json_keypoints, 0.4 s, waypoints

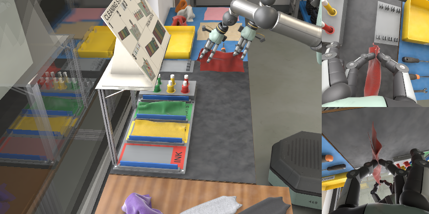R 521 46 145, 41 22 -89, -16 97 17, 0, tips 0 -3 143, 23 85 142, 0 14 147, -23 88 141. L 696 84 158, 56 -2 -83, 18 -97 15, 1, tips 0 12 144, 23 -86 141, 0 -7 145, -23 -87 141. Base. Camera 302 1888 1097, 29 -76 -58, -95 -31 -7
{"right": {"points": [472.1, 19.0, 251.3, 522.7, 36.0, 143.4, 519.4, 55.4, 146.8], "thumb": [0.0, -2.6, 143.1], "index": [23.0, 84.6, 141.7], "middle": [0.0, 14.2, 147.1], "ring": [-23.0, 87.5, 140.9]}, "left": {"points": [628.8, 86.5, 257.2, 697.6, 73.7, 159.1, 693.7, 94.4, 155.9], "thumb": [0.0, 12.3, 143.8], "index": [23.0, -85.8, 141.4], "middle": [0.0, -6.7, 144.6], "ring": [-23.0, -86.7, 140.9]}, "base": [0.0, 0.0, 0.000]}

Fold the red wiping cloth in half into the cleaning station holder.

{"right": {"points": [472.3, -7.4, 251.5, 526.7, 14.2, 146.3, 523.5, 33.5, 150.4], "thumb": [0.0, -0.9, 142.6], "index": [23.0, 85.0, 141.6], "middle": [0.0, 6.5, 144.0], "ring": [-23.0, 92.3, 137.2]}, "left": {"points": [623.0, 66.2, 255.3, 700.5, 52.5, 164.1, 696.8, 71.8, 160.3], "thumb": [0.0, 10.4, 142.9], "index": [23.0, -85.2, 141.4], "middle": [0.0, -5.0, 144.0], "ring": [-23.0, -86.3, 140.2]}}
